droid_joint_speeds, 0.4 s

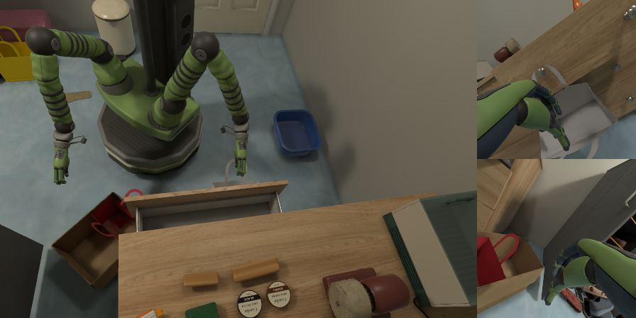R joints -37 49 -20 126 -4 -44 -9, 595 28 430, 35 12 -93, 77 52 36, 32, tips 15 17 147, 23 64 144, 6 64 144. L joints 55 -9 -52 141 -82 -50 30, 96 664 560, 26 26 -93, -66 -66 -37, 45, tips 15 -11 146, 23 -71 144, 6 -72 144. Torso joints 38. Camera 718 833 1783, -47 -14 -87, -56 81 17

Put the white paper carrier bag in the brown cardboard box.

[0.00, 0.00, 0.00, 0.00, 0.00, 0.00, 0.00, 0.73, 0.000, 0.000, 0.000, 0.000, 0.000, 0.000, 0.000, 0.000, 0.000, 0.31, 0.87, 0.19, -0.02, 0.48, -0.76, -0.35, 0.62, 0.000, 0.000, 0.000, 0.000, 0.000, 0.000, 0.000, 0.000, 0.000, -0.001]
